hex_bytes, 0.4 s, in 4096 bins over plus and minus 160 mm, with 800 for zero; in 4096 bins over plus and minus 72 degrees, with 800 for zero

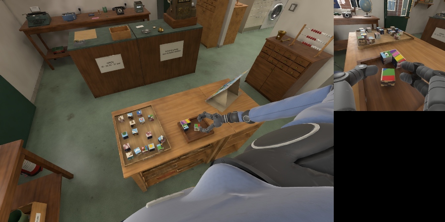R 241 873 596, -89 45 9, 10 0 99, 53, tips 0 -38 162, 15 37 163, -15 37 164. Base. Head -28 50. Camera 959, 0 77 64, 100 1 0

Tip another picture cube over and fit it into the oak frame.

8CF7FE7C17F25BC805A7A800800800800800800800800800800800800800800
